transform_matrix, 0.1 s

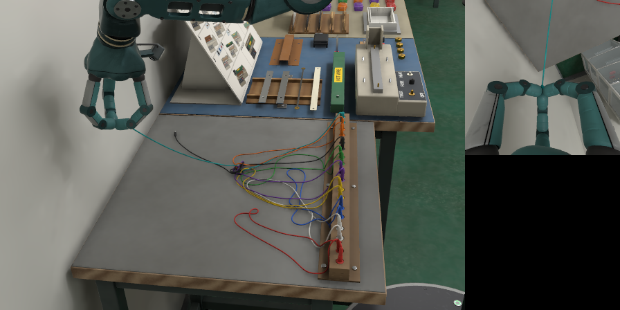R 642 214 219, 12 21 -97, -52 85 12, 2, tips 0 -10 136, 8 5 137, -6 4 135. Base. Camera 290 979 677, 17 -82 -54, -99 -16 -6
matrix: -0.849 -0.516 0.118 0.642 -0.485 0.848 0.214 0.214 -0.210 0.125 -0.970 0.219; gripper: 0.002; thumb: 0.000 -0.010 0.136; index: 0.008 0.005 0.137; middle: -0.006 0.004 0.135
base: 0.000 0.000 0.000

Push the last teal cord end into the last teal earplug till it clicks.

matrix: -0.849 -0.515 0.118 0.642 -0.485 0.848 0.214 0.214 -0.210 0.125 -0.970 0.228; gripper: 0.000; thumb: 0.000 -0.005 0.133; index: 0.000 0.003 0.131; middle: -0.001 0.002 0.132
